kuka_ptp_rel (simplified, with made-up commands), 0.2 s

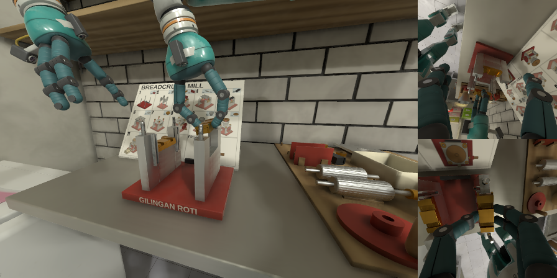R joints 108 44 -82 89 -77 104 13, 457 -124 153, -8 -28 -96, -58 -77 27, 21, tips 0 -21 145, 12 17 147, -12 17 146. L joints 92 42 -49 68 -75 98 33, 531 69 196, -13 -41 -90, 96 -28 -1, 126, tips 0 75 146, 12 -74 147, -12 -74 147. Torso joints 480. Base. Head -20 14. Camera 196 -32 185, 91 -33 -24, -34 -94 0

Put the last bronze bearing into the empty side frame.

R: PTP_REL {A1 1.20, A2 -0.16, A3 -2.90, A4 -0.27, A5 1.42, A6 -1.95, A7 -0.38}
R: GRIP(6.0)
L: PTP_REL {A1 -0.42, A2 -0.12, A3 -0.11, A4 -0.20, A5 -0.01, A6 -0.11, A7 -0.26}
L: GRIP(125.8)
SET_torso({t1 1.4})
